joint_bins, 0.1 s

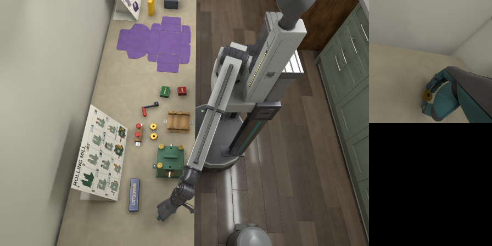R joints -68 82 284 -24 -53 43, 417 779 20, 0 0 -100, 82 57 0, 30, tips 15 25 122, 24 71 123, 6 70 123, -9 31 78, -18 32 71. Torso joints 704. Base. Camera 420 961 1370, -7 -47 -88, -100 3 6

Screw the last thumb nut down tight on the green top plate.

128 128 128 128 128 128 66 128 130 127 128 126 128 128 128 128 128 128 128 128 128 128 128 128 128 128
